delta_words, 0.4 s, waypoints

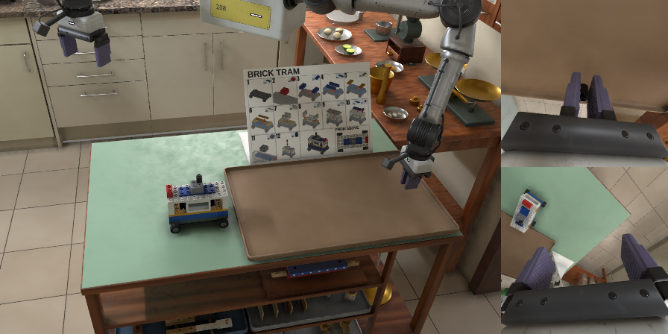R -375 521 1100, 0 100 0, -88 0 47, 94. L 497 896 1111, 0 100 0, -21 0 98, 14. Base. Camera 958, 2 61 79, 100 -4 0

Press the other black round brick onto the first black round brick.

R right 0 L left 142 up 31 near 25 tipaway 0 close 14 B500500500
